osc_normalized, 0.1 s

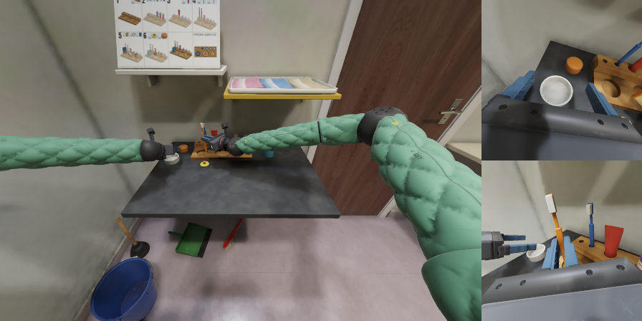R 903 190 129, 57 81 -8, 82 -58 0, 11. L 864 377 82, 86 8 -50, 9 -100 0, 99. Base. Head 0 34. Camera 152 4 514, 82 0 -57, 0 -100 0

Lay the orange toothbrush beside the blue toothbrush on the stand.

[0.003, 0.005, 0.003, -0.001, 0.001, -0.014, 1.00, 0.000, 0.000, 0.000, 0.000, 0.000, 0.000, -0.80, 0.000, 0.000, 0.000, 0.000, 0.000]
